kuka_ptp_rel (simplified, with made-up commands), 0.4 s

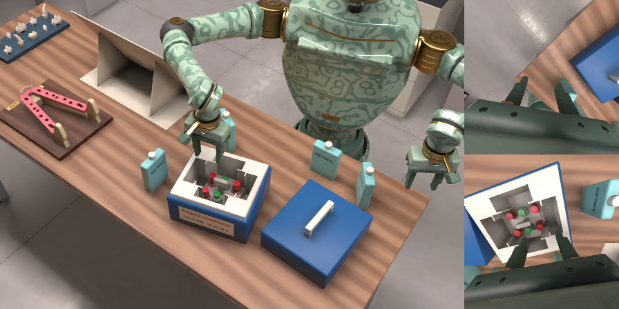R joints 116 46 -95 89 -119 114 12, 569 -266 178, 1 1 -100, -10 -100 -1, 54. L joints 103 57 -74 111 143 -131 -63, 484 281 183, -1 -1 -100, 27 -96 0, 54. Torso joints 218. Base. Camera 1401 95 1215, -62 -22 -75, -34 94 0

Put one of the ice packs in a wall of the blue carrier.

R: PTP_REL {A1 2.70, A2 7.56, A3 -4.39, A4 -9.25, A5 -1.40, A6 1.64, A7 -13.09}
L: PTP_REL {A1 -0.05, A2 0.04, A3 0.03, A4 -0.03, A5 -0.02, A6 0.01, A7 -0.08}
